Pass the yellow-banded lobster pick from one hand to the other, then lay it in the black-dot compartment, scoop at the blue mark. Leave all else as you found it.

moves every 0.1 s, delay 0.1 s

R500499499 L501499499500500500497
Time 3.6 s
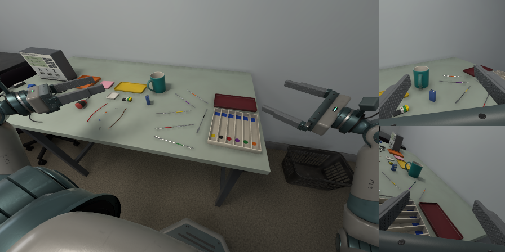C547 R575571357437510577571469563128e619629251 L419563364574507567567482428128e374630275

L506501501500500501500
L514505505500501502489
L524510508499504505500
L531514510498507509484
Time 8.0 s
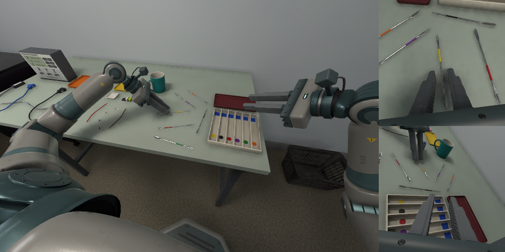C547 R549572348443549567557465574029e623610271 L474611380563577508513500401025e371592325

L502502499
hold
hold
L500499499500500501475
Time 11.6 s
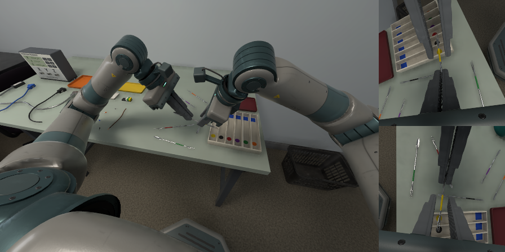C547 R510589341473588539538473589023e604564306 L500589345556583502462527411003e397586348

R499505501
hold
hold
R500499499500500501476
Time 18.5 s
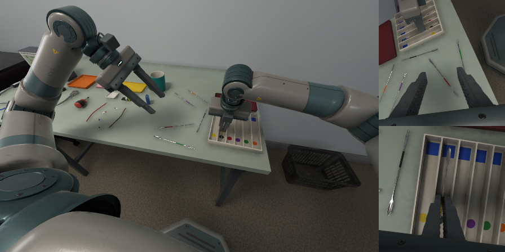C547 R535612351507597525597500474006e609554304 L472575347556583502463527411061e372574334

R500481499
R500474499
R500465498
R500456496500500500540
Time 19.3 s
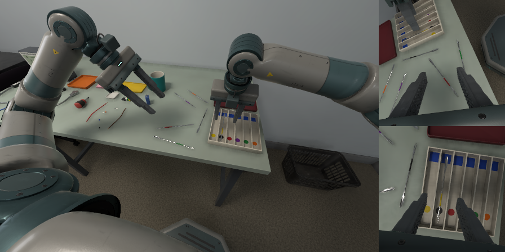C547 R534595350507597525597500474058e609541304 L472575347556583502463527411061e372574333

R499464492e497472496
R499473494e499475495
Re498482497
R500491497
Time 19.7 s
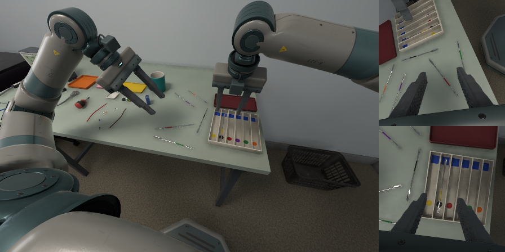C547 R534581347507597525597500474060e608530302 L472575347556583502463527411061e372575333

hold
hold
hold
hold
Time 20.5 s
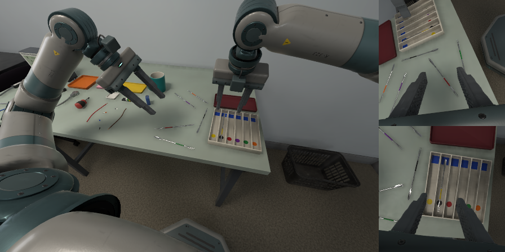C547 R534579347507597525597500474060e608527302 L472576347556583502463527411061e372575333

hold
hold
hold
hold
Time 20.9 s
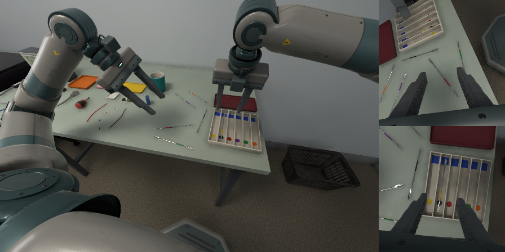C547 R534579347507597525597500474060e608527302 L472576347556583502463527411061e372575333

done
